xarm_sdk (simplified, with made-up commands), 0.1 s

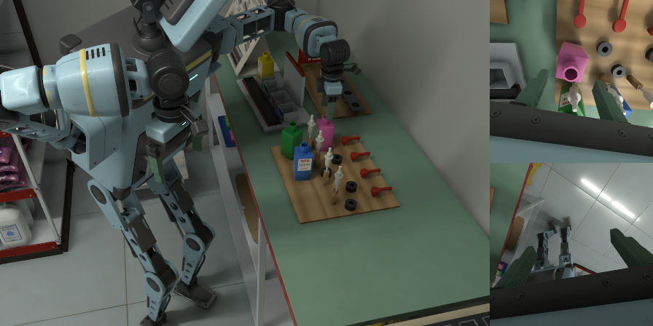R 356 -244 429, 0 0 -100, 0 -100 0, 110. L 389 434 169, 0 0 -100, 62 -78 0, 67. Base. Camera 888 -787 1091, -42 62 -67, 83 56 0
right.set_servo_cartesian([356.4, -244.2, 428.7, 180.0, -0.2, 0.0])
right.set_gripper_position(850)
left.set_servo_cartesian([389.1, 434.3, 168.9, 179.8, 0.1, 38.6])
left.set_gripper_position(519)
base.move(0.0, 0.0, 0.0)

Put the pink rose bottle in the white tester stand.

left.set_servo_cartesian([389.7, 435.1, 164.8, 179.8, 0.1, 38.6])
